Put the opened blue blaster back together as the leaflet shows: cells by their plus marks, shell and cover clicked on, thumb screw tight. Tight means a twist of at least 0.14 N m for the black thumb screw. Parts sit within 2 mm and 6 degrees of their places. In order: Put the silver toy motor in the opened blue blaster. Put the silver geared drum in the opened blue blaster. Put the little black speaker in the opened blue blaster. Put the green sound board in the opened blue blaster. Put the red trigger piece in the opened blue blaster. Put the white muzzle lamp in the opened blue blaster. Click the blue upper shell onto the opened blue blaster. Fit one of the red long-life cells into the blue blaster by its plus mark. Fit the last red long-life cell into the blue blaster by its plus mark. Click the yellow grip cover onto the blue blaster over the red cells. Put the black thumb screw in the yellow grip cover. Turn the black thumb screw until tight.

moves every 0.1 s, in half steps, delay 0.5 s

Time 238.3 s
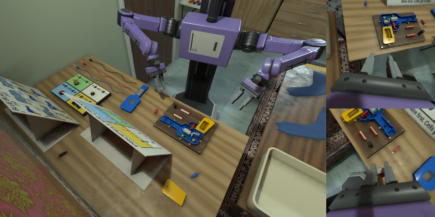C551 R498655410527582450412500453023e442605511 L585648374446577466446500584036e687610436

R509500444500482500500
R512500418500472500500
R516500388498462500500
R519502366498456500500
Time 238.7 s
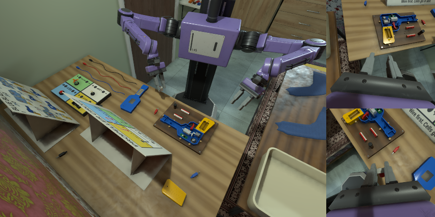C551 R498655410527582450412500453023e442605511 L585648374446577466446500584036e687610436

R521506358498454500500
R519512364498456498500
R518520388498462498500
R512526416498472498500
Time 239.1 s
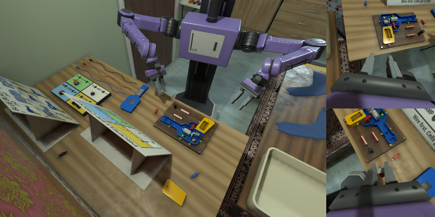C551 R499655399533583455419501442023e445603499 L585648374446577466446500584036e687610436

R507530448498482500500
R503528472
R500522490
R500514498
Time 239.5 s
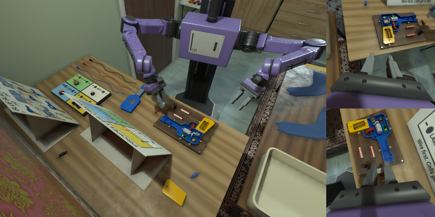C551 R502657377544582464436501423023e455605478 L585648374446577466446500584036e687610436

hold
hold
hold
hold
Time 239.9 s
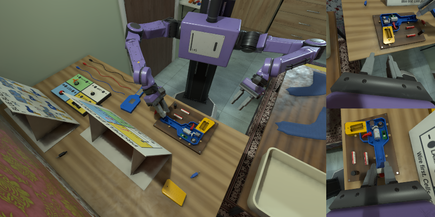C551 R503661371547582467442501419023e460609471 L585648374446577466446500584036e687610436

R500500500
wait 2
R500504500
R500506500
R500514500
R500518500
R502522502
R502524502
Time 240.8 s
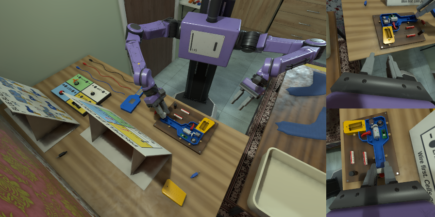C551 R503662370547582467442500419023e460610470 L585648374446577466446500584036e687610436

R500520502
R500516500
hold
hold
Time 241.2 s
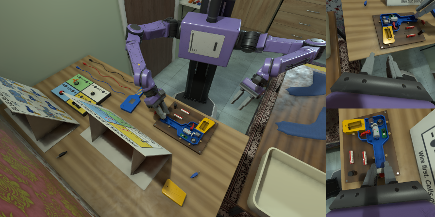C551 R503664370547582467442500419023e460611470 L585648374446577466446500584036e687610436

hold
R500502500500498500514
R500502500500498500505
hold
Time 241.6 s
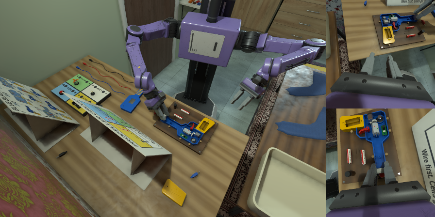C551 R503667371547582467442500419023e460612470 L585648374446577466446500584036e687610436

hold
hold
hold
R500496500
